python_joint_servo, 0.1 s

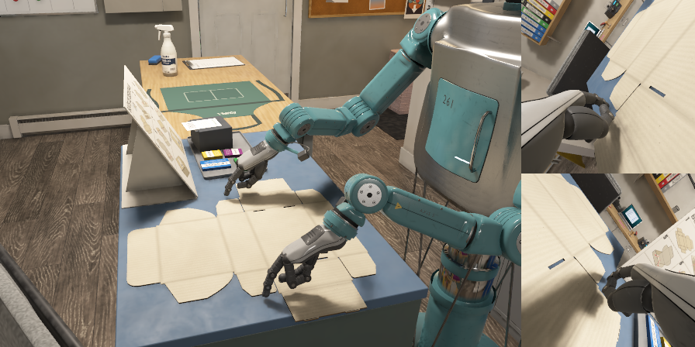R joints 33 19 -31 93 2 -74 28, 572 -210 864, 8 -17 -98, 100 1 8, 0, tips 33 78 94, 29 110 121, 5 40 64. L joints 31 13 -24 92 -2 -74 21, 574 207 862, 8 17 -98, -100 2 -8, 0, tips 33 -78 94, 29 -110 121, 5 -41 64. Torso joints 341. Base. Camera 808 801 1430, -23 -86 -45, -97 26 0
right.servo_j([0.574, 0.327, -0.536, 1.621, 0.028, -1.299, 0.484])
right.gripper.move(0.000)
right.move_thumb(0.033, 0.078, 0.094)
right.move_index(0.029, 0.110, 0.121)
right.move_middle(0.005, 0.040, 0.064)
left.servo_j([0.535, 0.227, -0.421, 1.601, -0.038, -1.295, 0.361])
left.gripper.move(0.000)
left.move_thumb(0.033, -0.078, 0.094)
left.move_index(0.029, -0.110, 0.121)
left.move_middle(0.005, -0.041, 0.064)
torso.move(0.341)
base.move(0.000, 0.000, 0.000)

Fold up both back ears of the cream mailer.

right.servo_j([0.564, 0.315, -0.545, 1.587, 0.010, -1.263, 0.495])
right.move_thumb(0.032, 0.078, 0.095)
right.move_middle(0.005, 0.040, 0.063)
left.servo_j([0.522, 0.218, -0.433, 1.573, -0.059, -1.252, 0.370])
left.move_middle(0.005, -0.041, 0.063)
